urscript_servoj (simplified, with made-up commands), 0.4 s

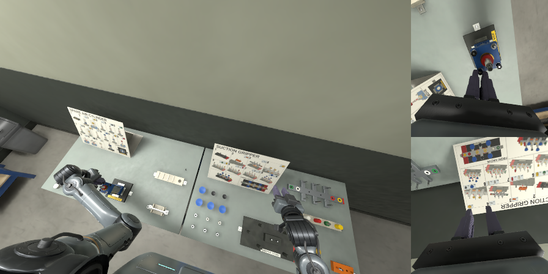R joints -38 12 11 136 -20 -51 26, 363 -300 314, 71 0 -71, 0 100 -1, 30. L joints 1 1 72 93 -6 -94 -5, 176 626 173, 0 0 -100, -87 49 0, 9. Torso joints 700. Base. Head 15 64. Camera 220 16 992, 42 11 -90, 26 -97 0
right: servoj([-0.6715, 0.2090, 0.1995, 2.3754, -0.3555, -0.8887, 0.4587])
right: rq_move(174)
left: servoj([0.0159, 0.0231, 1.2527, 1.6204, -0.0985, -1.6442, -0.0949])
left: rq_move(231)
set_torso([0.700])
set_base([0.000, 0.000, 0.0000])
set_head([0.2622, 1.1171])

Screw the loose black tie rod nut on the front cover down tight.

left: servoj([0.0494, 0.0192, 1.3495, 1.6137, -0.5264, -1.6512, -0.7187])
left: rq_move(238)
set_base([0.000, 0.000, 0.0001])
set_head([0.2638, 1.1173])
